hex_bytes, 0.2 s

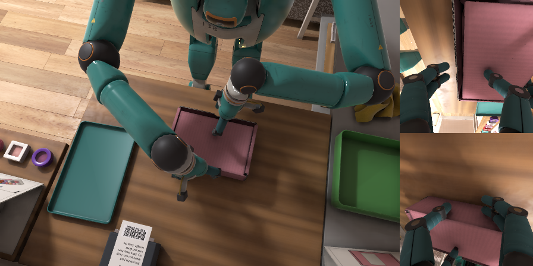R -7 765 205, 25 97 7, -96 24 12, 56, tips 0 -37 145, 12 36 147, -12 36 146. L 47 731 355, -20 98 6, -26 1 -97, 64, tips 0 42 146, 12 -39 147, -12 -40 147. Base. Camera 817, -1 92 39, 100 1 0

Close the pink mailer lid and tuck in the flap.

8008008008008008008E780080080080080080080080080080280280D8008008008598007E97FF800800800800800800800800800
